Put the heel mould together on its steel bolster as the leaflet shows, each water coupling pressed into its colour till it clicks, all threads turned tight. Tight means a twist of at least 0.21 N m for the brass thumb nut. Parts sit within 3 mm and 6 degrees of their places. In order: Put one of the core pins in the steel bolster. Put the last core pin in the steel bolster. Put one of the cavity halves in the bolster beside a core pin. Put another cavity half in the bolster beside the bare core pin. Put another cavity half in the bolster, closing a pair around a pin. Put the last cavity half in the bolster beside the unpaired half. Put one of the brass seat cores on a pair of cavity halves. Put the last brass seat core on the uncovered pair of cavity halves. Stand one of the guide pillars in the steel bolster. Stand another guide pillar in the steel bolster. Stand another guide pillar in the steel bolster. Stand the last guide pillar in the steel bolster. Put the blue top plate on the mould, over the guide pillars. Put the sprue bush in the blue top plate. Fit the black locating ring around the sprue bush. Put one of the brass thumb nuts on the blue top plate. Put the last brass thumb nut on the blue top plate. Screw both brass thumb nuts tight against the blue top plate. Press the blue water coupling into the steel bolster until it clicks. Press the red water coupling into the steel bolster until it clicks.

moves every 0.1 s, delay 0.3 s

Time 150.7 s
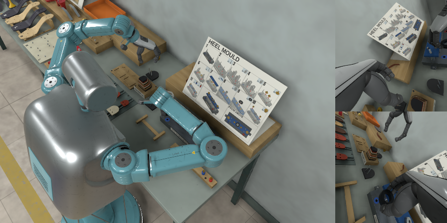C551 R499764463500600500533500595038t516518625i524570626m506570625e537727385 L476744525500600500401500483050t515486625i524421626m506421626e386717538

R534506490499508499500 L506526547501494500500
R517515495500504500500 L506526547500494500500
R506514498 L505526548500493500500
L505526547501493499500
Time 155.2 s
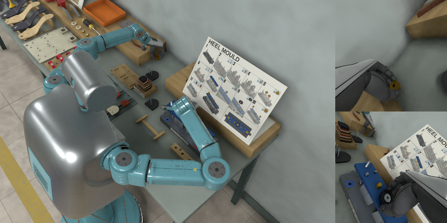C551 R522769456500600501549499587038t516517625i524570626m506569625e537731366 L484791585500600500410500457023t515473625i524434626m506435626e402738536

hold
Rt500510499i500495499m500495499 L500499499
Rt500503500i500498500m500498500 L499490498t502486496
R500499500t500499500i500501500m500501500 L497478494
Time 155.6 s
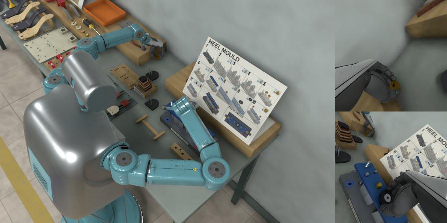C551 R522769456500600501549499587038t516517625i524570626m506569625e537731366 L484791585500600499410500457021t515472624i524435625m506436625e402738536

Rt500499500i500502500m500501500 L491468484500499500500
Rt500499500i500502500m500502500 L484465473
Rt500498500i500503500m500503500 L479466466500499500500e460481505
R500498500t500495500i500507500m500507500 L478468462500498500500
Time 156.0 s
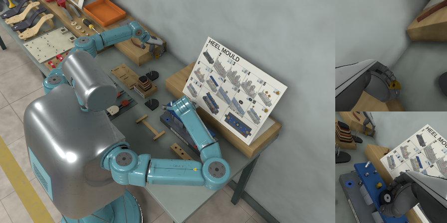C551 R522769456500600501549499587040t516516625i524571626m506570625e537731366 L483785583500600500410500457021t515471624i524434626m506436625e400737537

R500493500t500492500i500512500m500511500 L478469460
R500487500t499495500m500510500 L478469460499499500500
R499481500t499498500i500505500 L477469461499499500500
R499476500e500485503 L478469461499498501500
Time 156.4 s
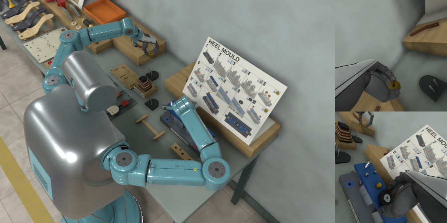C551 R522769456500600501549499587049t516512625i524576626m506575625e537731366 L474771568500600500411500454021t515471624i524434626m506436625e384730539

R500476500t500501500 L478469461499498501500
R501480500 L478469461
R500488500 L478469461499499500500e483486495
L478469461499498500500
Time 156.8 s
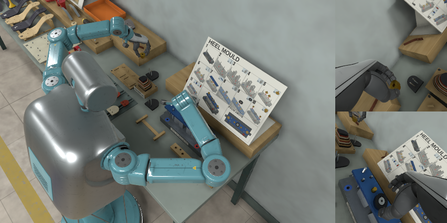C551 R522760456500600501549499587060t515509625i524584626m506584625e537727367 L465758552500600500412500452021t515471624i524434626m506436625e373725538

L478469461
L478469461499499501500
L478471461499499501500
L479476463499498501500
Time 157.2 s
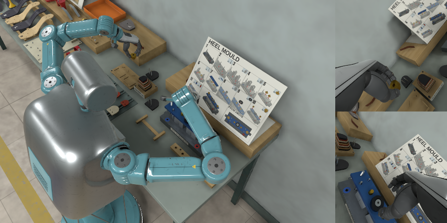C551 R522756456500600501549499587059t515509625i524584626m506584625e537724367 L455745535501600500413501450021t515471624i524434626m506436625e365720536

L485490473
L492503484
L496506493
L499503498
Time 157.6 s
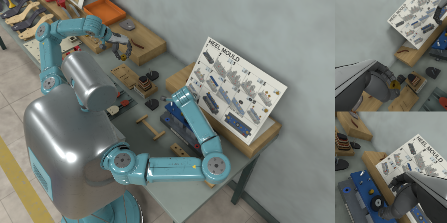C551 R522756456500600501549499587059t515509625i524584626m506584625e537724367 L446735520500600500414500448021t515471624i524434626m506436625e363716535

hold
hold
B500499500
B500491500
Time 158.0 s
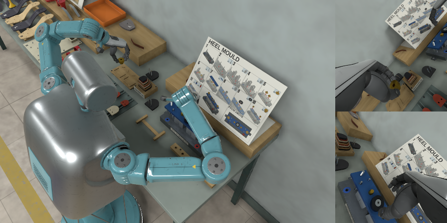C551 R522756456500600501549499587059t515509625i524584626m506584625e537724367 L444736517500600499414500448021t515471624i524434626m506436625e362716535

B500477499
B500462499
L502499497501500500500 B500451498
B500445498
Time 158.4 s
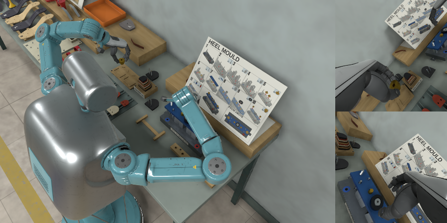C551 R523756454501600501549499587059t515510625i524584626m506584625e538724366 L445737516500600499414499448021t515471624i524434626m506436625e363716534

B501446499
B501453499
R500500501 B500465499
B500480499
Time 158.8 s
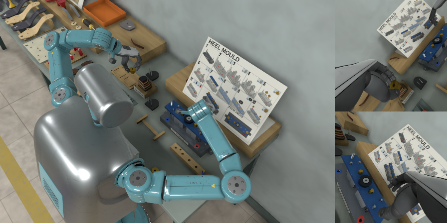C551 R538756437500600501549499587059t515510625i524584626m506584625e551724350 L461737499500600500414500449021t515471624i524434626m506436625e376716519

hold
hold
hold
hold
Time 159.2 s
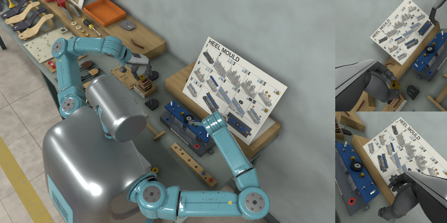C551 R548756426500600501550499587059t515510625i524584626m506584625e561724338 L470736488500600500414500449021t515471624i524434626m506436625e388716507

hold
hold
hold
R500498500 L500498500
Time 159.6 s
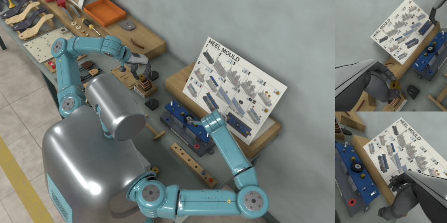C551 R547756427500600501550499587059t515510625i524584626m506584625e561724338 L469736489500600500414500449021t515471624i524434626m506436625e387716507

R499492499e499503502 L499492499e503499501
R499484499e497501503 L499484499e505496501
R499478499e495496503 L499478499e506491500
R499474499500500499500e494491504 L499473499501500500500e507487499
R500474500e494489503 L500473499e506485498
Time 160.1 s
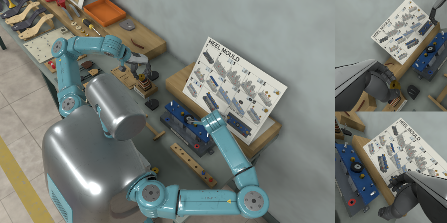C551 R547754427500600501549499587059t515510625i524584626m506584625e561725338 L469735489500600500414500449021t515471624i524434626m506436625e388716507

R501477500e494487502 L500477500e503485498
R500480500e494487501 L500480500500500500500e502486497
R500479500e494486501 L500479500e502485497
R500478500e494486501 L500478500e503484497
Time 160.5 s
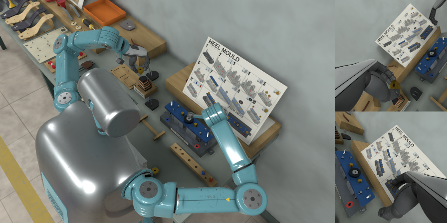C551 R547744426501600501549498587059t515510625i524584626m506584625e559721340 L469724488500600501414501449021t515471624i524434626m506436625e391710507

R500480500e494487501 L501479500e503485497
R501480501e494488502 L501480501e503486497
R500482501e494489503 L501481501e504487497
R500486501500500501500e494493502 L501485501t501487497i499508498m499507497e503490497
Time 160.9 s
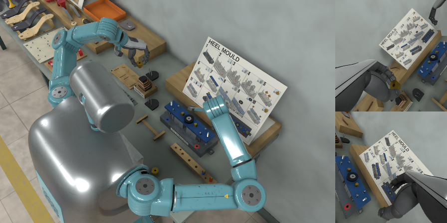C551 R547734426501600501549498587059t515510625i524584626m506584625e556715341 L469715488500600500414501449021t515471624i524434626m506436625e392704506

R501493500e494498502 Le502496498
R501499500e496503502
L501500500499500500500
hold
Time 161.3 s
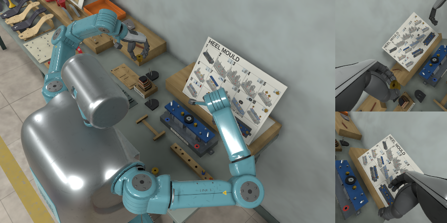C551 R547727427500600501549499587059t515510625i524584626m506584625e553711341 L469707489500600500414501449021t515471624i524434626m506436625e393698505

L500498500500500500500
Rt500499500i500501500m500499500 L499499500
R494504498500495500500t500504500i500496500m500496500
R486511494500487500500
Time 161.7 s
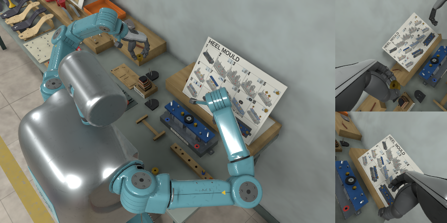C551 R547727427500600501549499587059t515510625i524584626m506584625e552712342 L470707489500600499414500449021t515472625i524435626m506437625e393699504

R477518490500479500500
R470524488500473500500t500501500i500500499
R467527487499469500500t500506499i500498499m500496499
R467528486499468500500t500501500m500499500
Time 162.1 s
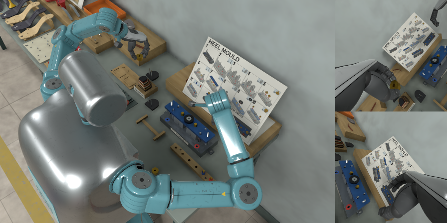C551 R544729426500600501542499591054t515512625i524581626m506581625e552713340 L469707489500600500414500449021t515472625i524435626m506437625e393698504

R466527486500468501500t500505499i500496500m500497500
R466527485500469501500t500498500i500501500m500502500
R466527486499469500500i500501500
R467528486499469500500m500502500
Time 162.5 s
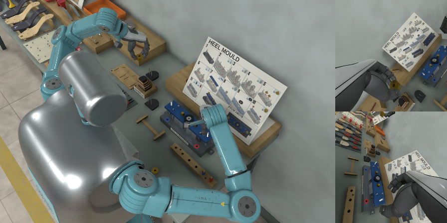C551 R531740420501600501500499600048t515516624i524579625m506578625e551720332 L469707489500600500414500449021t515472625i524435626m506437625e393698504

R467527486500468501500
R466527486500468501500
R466527486500469500500
R466527486499469500500
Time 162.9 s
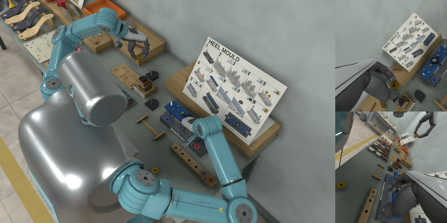C551 R517751414501600500456500590050t515515624i524579625m506579625e548726329 L469707489500600500414500449021t515472625i524435626m506437625e393698504

R467527486499468500500
R467527486500468500500
R467529487500470500500
R469532487500471500500
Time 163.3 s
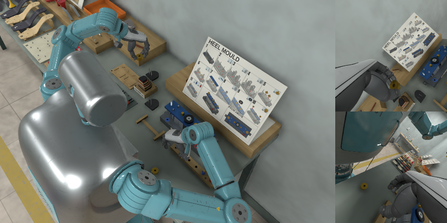C551 R502763409500600500420500560050t515514624i524579625m506580625e546732331 L469707489500600500414500449021t515472625i524435626m506437625e393698504

R476530490500478500500
R486524494500488500500
R495515498500495500500 Lt500486496m500505498
R499506499
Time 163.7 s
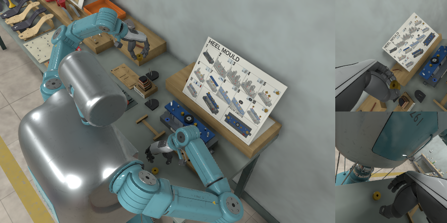C551 R488776403500600500402500519050t515514624i524579625m506580625e542740339 L469707489500600500414500449021t515472625i524435626m506437625e393698504

R500501500
hold
hold
hold
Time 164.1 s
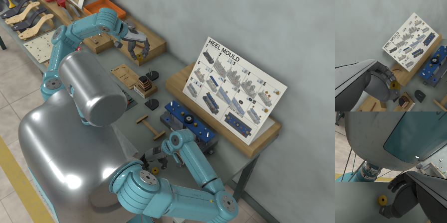C551 R484783402500600500400500507050t515514624i524579625m506580625e540743340 L469707489500600500414500449021t514472624i524435626m506436625e393698504

hold
R500505500t500504500i500497500m500497500
R500509500t500506500i500495500m500495500
R499512500499500500500e499501500
R499512500t500504500i500496500m500496500e499501500
R500511500t500504500i500496500m500496500e499503498
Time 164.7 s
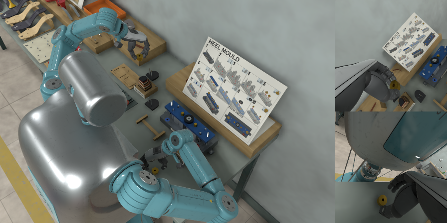C551 R484784402500600500400500508049t515515624i524579625m506579625e540743340 L469707489500600500414500449021t514471624i524435626m506436625e393698504

R500510499i500496500m500496500
R500508500t500504500i500496500m500496500
R500505500t500504500i500496500m500496500 Lt503487497i499508498
Rt500504500i500496500m500496500
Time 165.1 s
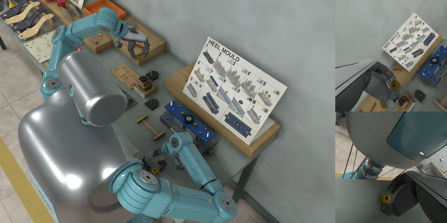C551 R484789402500600499400500508038t515521624i524573625m506573625e539744340 L469707489500600500414500449021t514471624i524435626m506436625e393698504

R500501500t500504500i500496500m500496500
Rt499504500i500496500m500496500
Rt499505500i500496500m500496500
Rt499499500i500496500m500501500
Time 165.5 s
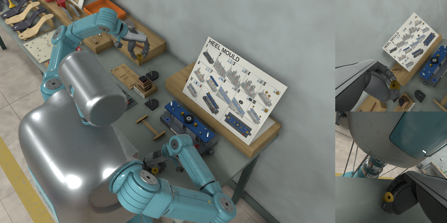C551 R484791401500600499400500508029t516525624i524568625m506568625e538745339 L469707489500600500414500449021t515472624i524435626m506436625e393698504

Rt500503499i499500500m500499500
R501498500t501509497i499498499m500496498 L501501500500498500500
R502490501500499500500t501515496i499496498m500494498 L506508498500491500500
R506480504500497500500t501511498 L513516496500483500500e515495501
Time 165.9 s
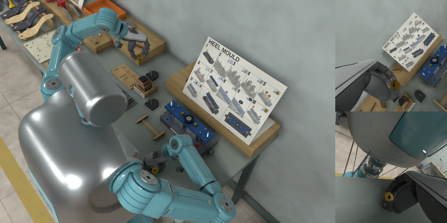C551 R484791401500600499400500508024t515526625i524564625m506566625e538745339 L469707489500600500414500449021t515472625i524435626m506436625e393699504

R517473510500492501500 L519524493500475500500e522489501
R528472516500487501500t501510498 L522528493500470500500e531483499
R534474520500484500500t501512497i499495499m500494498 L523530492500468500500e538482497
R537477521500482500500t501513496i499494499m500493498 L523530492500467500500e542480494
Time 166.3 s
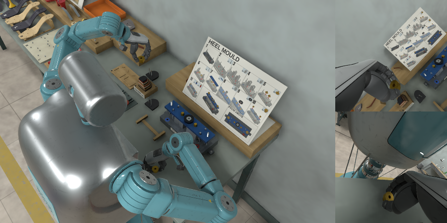C551 R485787402500600500400501506022t515529624i524564625m506566625e540744341 L472711488500600500421500438021t515472625i524435626m506436625e397698505

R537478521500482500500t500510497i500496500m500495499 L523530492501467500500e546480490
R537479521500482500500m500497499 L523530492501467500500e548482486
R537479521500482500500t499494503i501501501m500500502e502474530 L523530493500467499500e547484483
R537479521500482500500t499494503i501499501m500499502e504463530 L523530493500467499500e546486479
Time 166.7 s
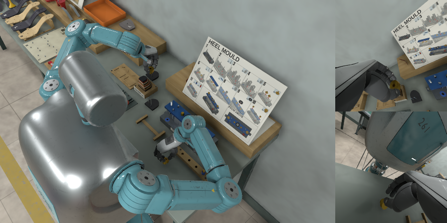C551 R499776410500600500401500484007t516538622i523560624m506561623e543736351 L481723485500600499457499410021t515472625i524435626m506436625e412691503

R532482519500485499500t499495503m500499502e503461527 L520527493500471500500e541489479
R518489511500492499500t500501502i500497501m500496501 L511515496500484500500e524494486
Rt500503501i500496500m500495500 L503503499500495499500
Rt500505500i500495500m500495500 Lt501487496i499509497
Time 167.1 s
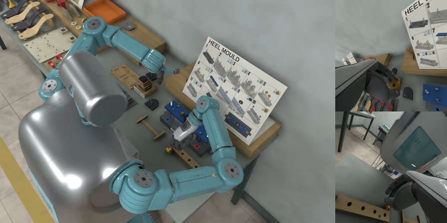C551 R515767418499600500409499458007t515538623i524559625m506559625e545724363 L491736482500600500504500400021t515472625i524435626m506436625e432684496

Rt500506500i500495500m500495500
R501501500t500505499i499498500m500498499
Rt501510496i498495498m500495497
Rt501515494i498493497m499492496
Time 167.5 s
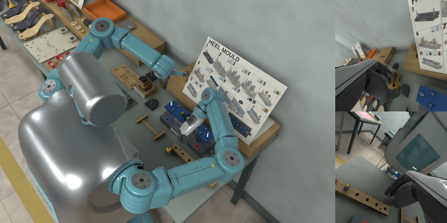C551 R519764421499600499412499452000t515539625i524554625m506554625e545718367 L494740481500600500519500402021t515472625i524435626m506436625e437682492

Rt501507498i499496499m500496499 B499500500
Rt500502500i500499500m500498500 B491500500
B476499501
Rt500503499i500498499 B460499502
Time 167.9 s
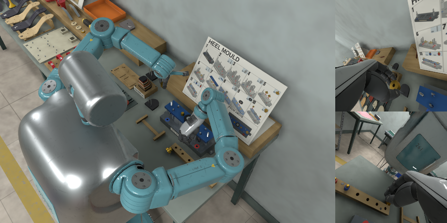C551 R519764421500600500412500452000t515544623i523551625m506551625e545719367 L494740481500600500518500402021t515472624i524435625m506436625e437682492

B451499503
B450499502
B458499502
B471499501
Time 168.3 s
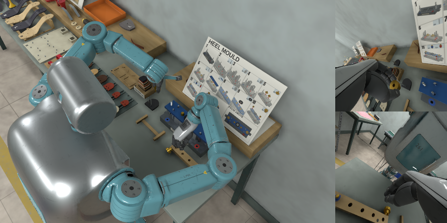C551 R510764413500600499412499452000t515543624i524552625m507551625e538719361 L485740473500600500519500402021t515472624i525435625m506436625e430682486

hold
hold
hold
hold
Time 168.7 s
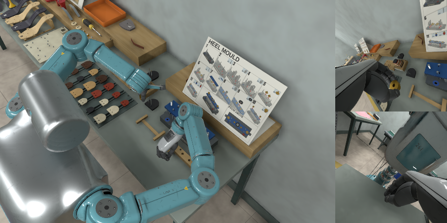C551 R497764402500600500413500451000t515543624i524552625m507551625e524719350 L471740462500600500519500402021t515472624i525435625m506436625e415682474

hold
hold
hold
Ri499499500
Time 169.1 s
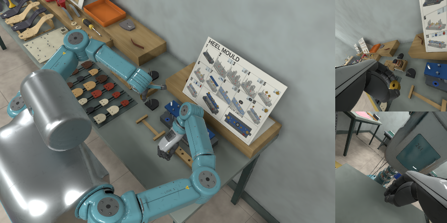C551 R498764403500600500413500451000t515543624i524552625m507551625e524719350 L472740463500600500519500402021t515472624i525435625m506436625e416682474

Rt500497500i501506502m499498499
Rt499480503i500522504m498489484
Rt498466503i496538502m498487467
Rt497452499i492543498m500493458 Lt503486496m501505498
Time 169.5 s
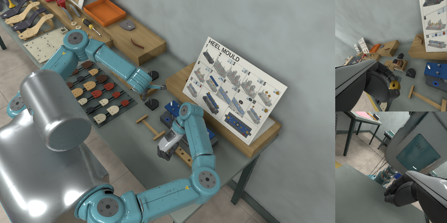C551 R498764403500600500413500451000t515543624i524552626m507551625e524719350 L472740463500600500519500402021t515472624i525435625m506436625e416682474

Rt501465497i494530496m501502468
Rt502476495i495518495
Ri497508497m501502495
Rm501502497
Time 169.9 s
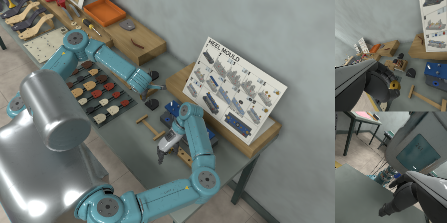C551 R498764403500600500413500451048t513503627i519594628m505539587e524719350 L472740462500600500519500402021t515472624i525435625m506436625e415682474

Rm500502497
hold
hold
hold
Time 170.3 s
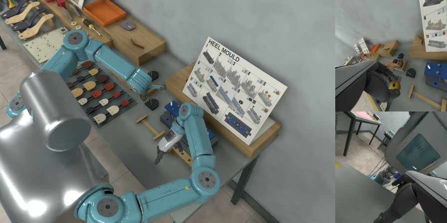C551 R498764403500600500413500451070t515488623i516602625m506543576e524719350 L472740462500600500519500402021t516472624i525435625m507436625e415682474

R500499500500501500500t500502501i500499500
R500495502503505501500t500512502i500493501
R501491505506511503500t500518502i500488501
R501494508510518504500t500515501
R500500510513524505500t500510499
R499505511515526504500t500510500i500495499
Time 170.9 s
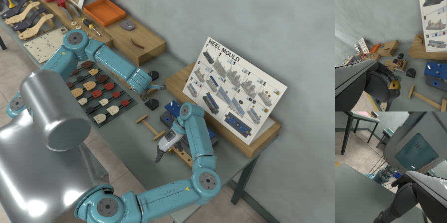C551 R498763404499600502410500456061t515494624i516596627m506544574e524718349 L472740463500600500519500402021t516472624i525435625m507436625e415682474

R499508512515527502500t500511500i500492499
R499510512516527501500t500505500i500491499
R499511512516527500500t500503500i500496500e502511464
R498511512516527498500t500502500i500495500
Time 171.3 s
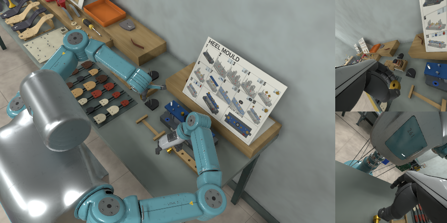C551 R498763409498598522401500489041t515510624i516587626m506544574e527722337 L472740462500600500519500402021t516472624i525435625m507436625e415682474

R498511512515527496500
R497512512515527494500t500501500
R496512513515527493500t500506499i500493499m500500498
R495513514514526492500t500501500i500498500m501500500
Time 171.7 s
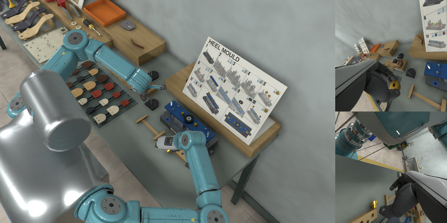C551 R498767415513590541404501528032t515515625i516580625m506544574e528727323 L472740462500600500519500402021t516472624i525435625m507436625e415682474

R496513514513526491500i500501500e477540501
R496515515512526490500m500500501
R496518515511526489500
R497518511508520490500
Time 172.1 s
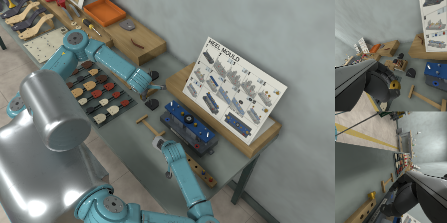C551 R498772421539579548422501562027t515518624i516575625m506544574e525735317 L472740462500600500519500402021t516472624i525435625m507436625e415682474

R498516506505513493500
R499511503
R499505501501502499500
hold
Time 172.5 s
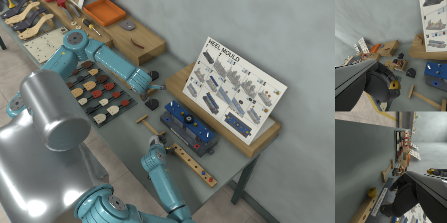C551 R498778426563566541445500584029t515517625i516577625m506544574e511753321 L472740463500600500519500402021t516472624i525435625m507436625e415682474

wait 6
R501500501
hold
hold
hold
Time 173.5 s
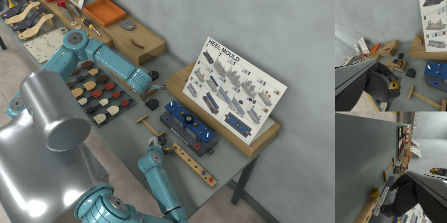C551 R498780426566564540448500586029t515517625i516577625m506544574e507757321 L472740462500600500519500402021t516472624i525435625m507436625e415682474

R500504500500501500500
R500509500500502499500
R499511500
R499511500500502500500
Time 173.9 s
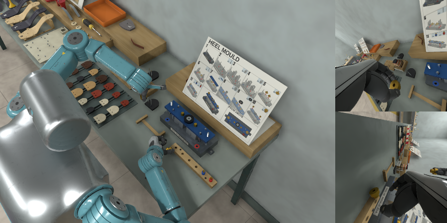C551 R498781427566564540448500586029t515517625i516577625m506544574e507756322 L472740462500600500519500402021t516472624i525435625m507436625e415682474

R499511501
R499510501500502500500
R499511500
R500511500500502500500
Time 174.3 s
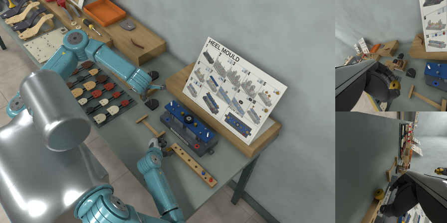C551 R498785427567564538451500587029t515517625i516577625m506544574e505758321 L472740462500600500519500402021t516472624i525435625m507436625e415682474

R500510500
R499510500500502500500
hold
R500502500
